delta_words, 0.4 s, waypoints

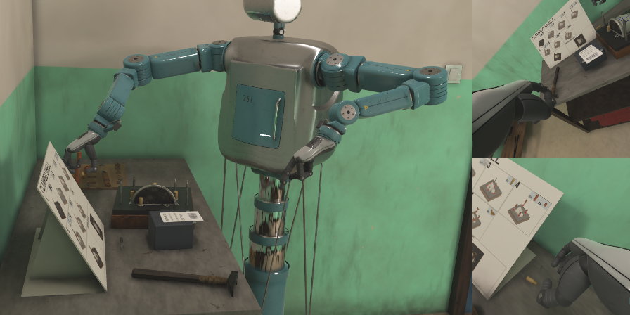R -442 554 1761, 10 97 -23, -93 0 -38, 17, tips 17 24 106, 17 68 108, 7 44 74. L 211 483 1555, 0 100 0, 83 0 55, 0, tips 33 -78 95, 29 -110 121, 5 -40 64. Base. Camera 1535, 2 26 97, 100 -6 0

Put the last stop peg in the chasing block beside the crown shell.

R right 0 tipaway 0 close 2t501502500i500498500m500500500 L right 0t500500500i500500500m500500501 B500500500
